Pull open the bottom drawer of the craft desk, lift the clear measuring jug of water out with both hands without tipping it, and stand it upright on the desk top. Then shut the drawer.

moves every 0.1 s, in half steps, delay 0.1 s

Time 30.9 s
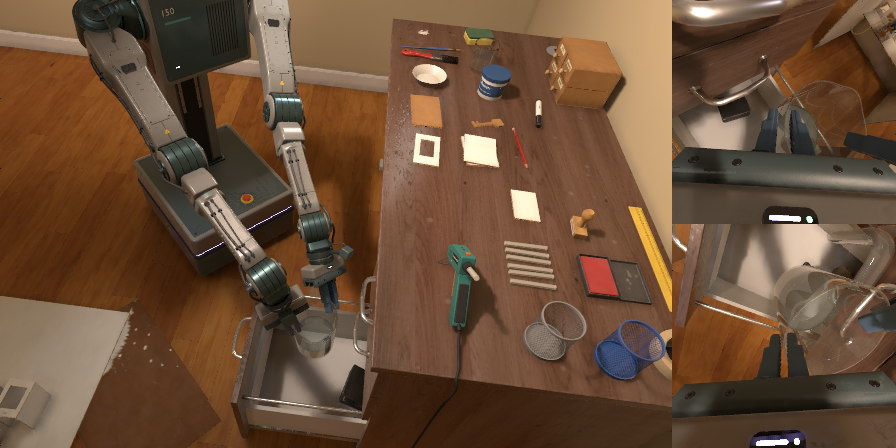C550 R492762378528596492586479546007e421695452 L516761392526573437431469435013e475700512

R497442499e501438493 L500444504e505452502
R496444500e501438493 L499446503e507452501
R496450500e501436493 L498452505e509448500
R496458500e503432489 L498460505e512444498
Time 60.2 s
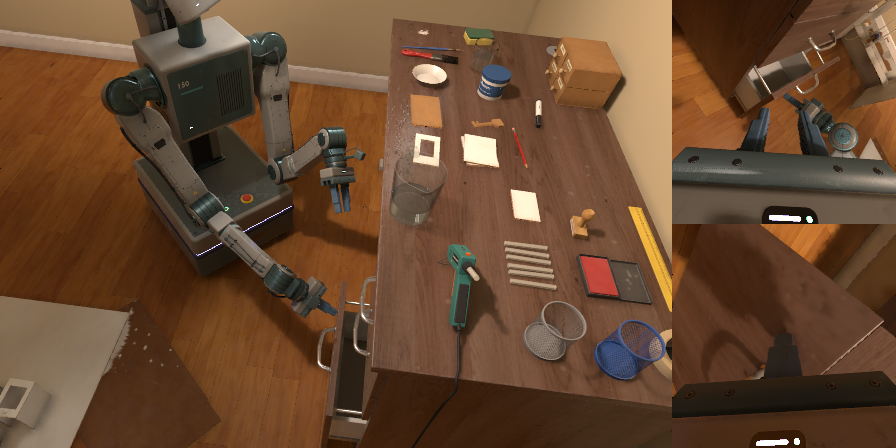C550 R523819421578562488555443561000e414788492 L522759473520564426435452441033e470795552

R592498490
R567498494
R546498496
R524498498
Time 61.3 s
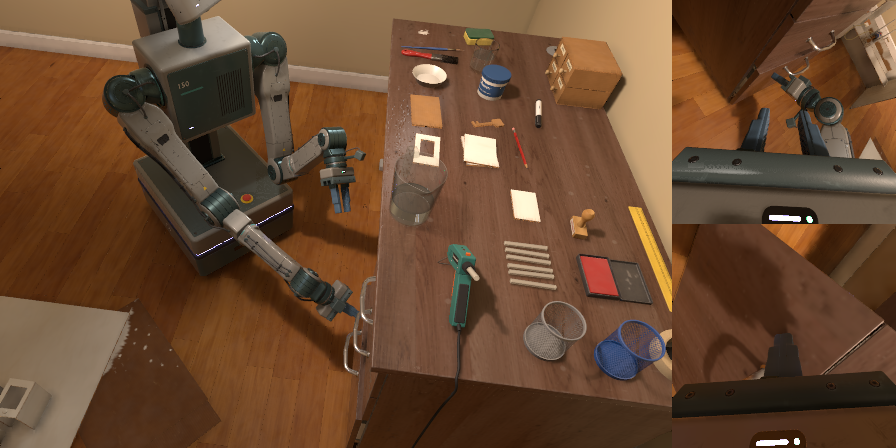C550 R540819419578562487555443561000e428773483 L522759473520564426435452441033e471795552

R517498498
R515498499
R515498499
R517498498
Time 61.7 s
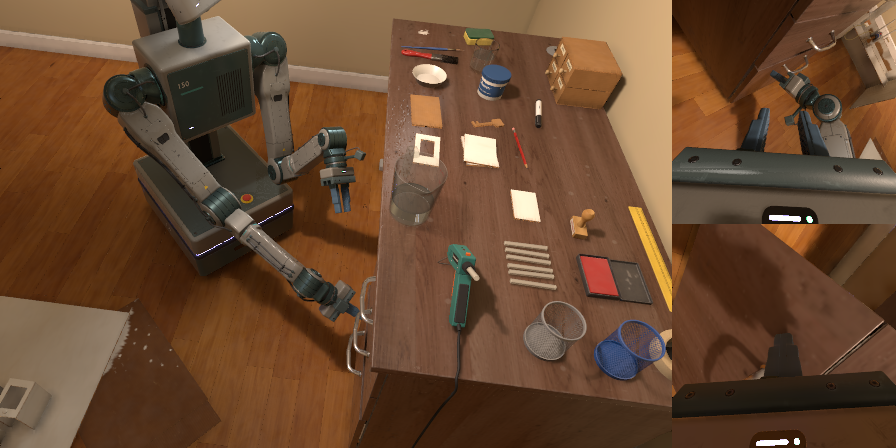C550 R542819419578562488555443561000e429770482 L522759473520564426435452441033e471795552

R518498500
R515498499
R498498501
hold
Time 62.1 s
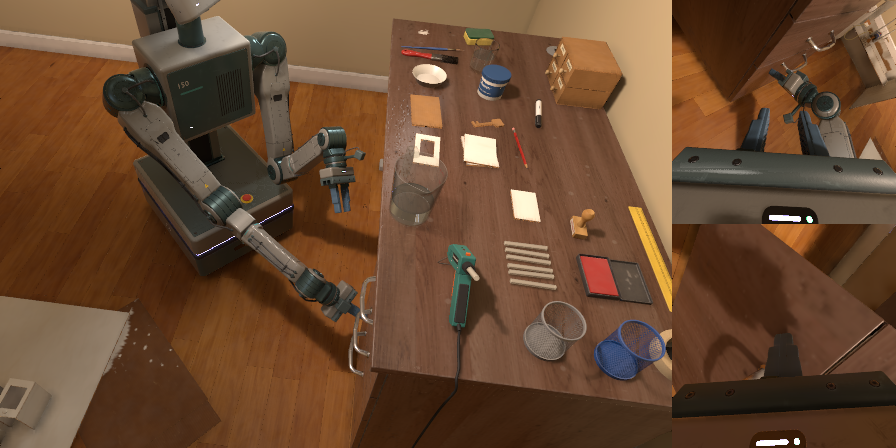C550 R543819419578562488555443561000e431767480 L522759473520564426435452441033e470795552

hold
L498496501
hold
R501498502 L498498501
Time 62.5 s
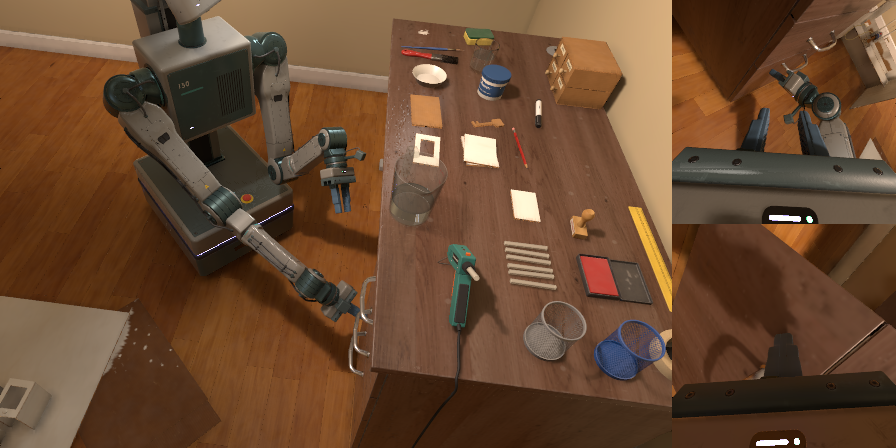C550 R543819419578561487555443561000e430769481 L522759473520564426436452441033e471795552

R498496501500500500518
R494496501
R485492501500500500540
R471486504500500500540
R452476508500500500537
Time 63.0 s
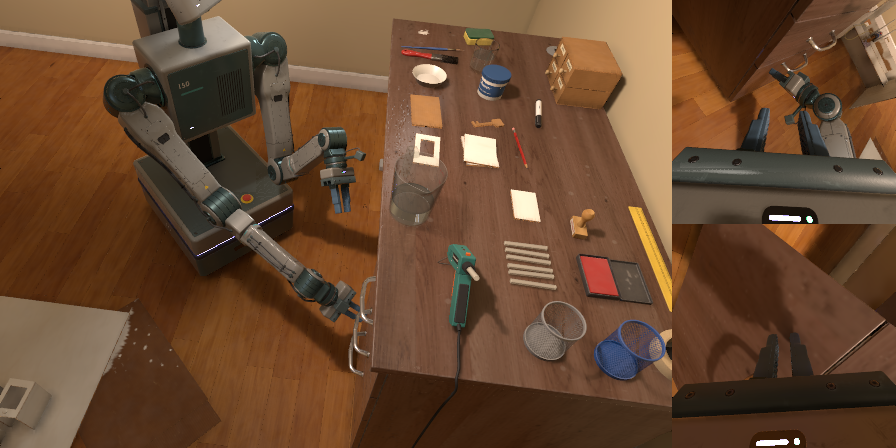C550 R541819419578562487555443561024e429770482 L522760473520564426435452441033e470795552

R430468510
R410468510
R403466509
R410468510
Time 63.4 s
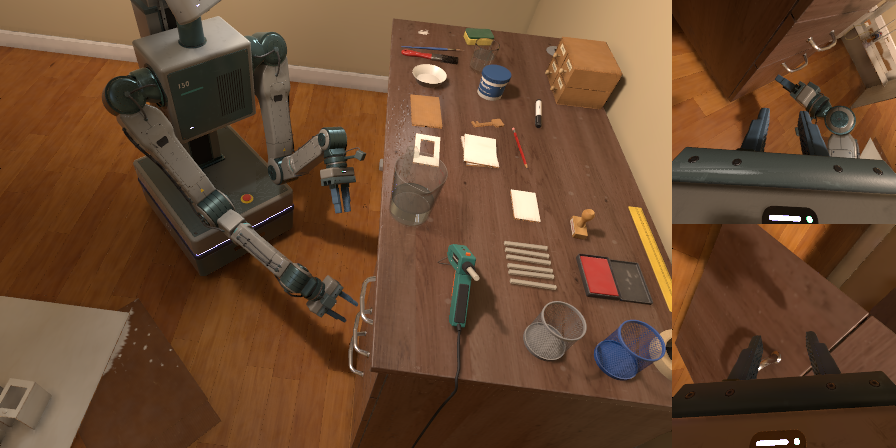C550 R530814420578562487555443561050e422780488 L522759473520564426436452441033e471795552

R430474508
R454484507
R477490503
hold
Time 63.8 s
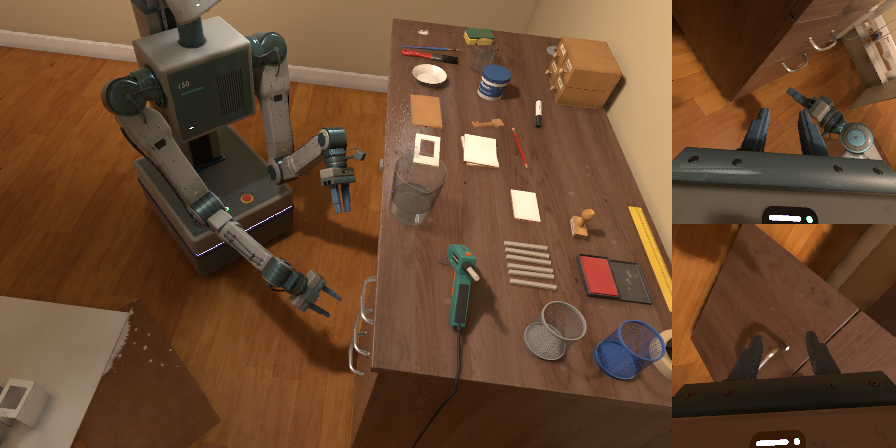C550 R519810422578562487555443561050e414788493 L522759473520564426435452441033e471795552

hold
R498498501
hold
hold
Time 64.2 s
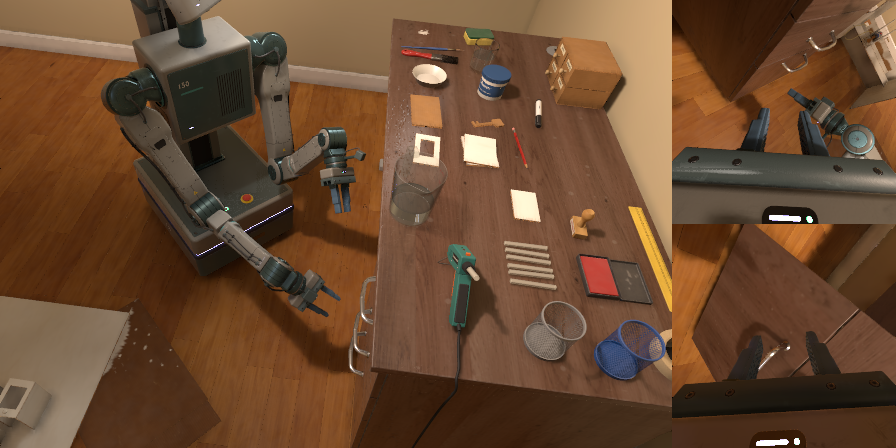C550 R518810422578562487555443561050e414788493 L522759473520564426435452441033e471795552

hold
hold
hold
hold
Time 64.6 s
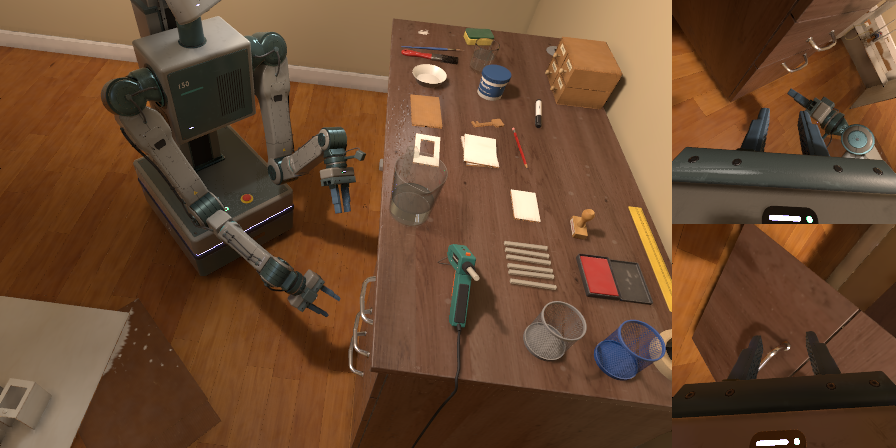C550 R518810422578562487555443561050e413788493 L522759473520564426435452441033e471795552

done
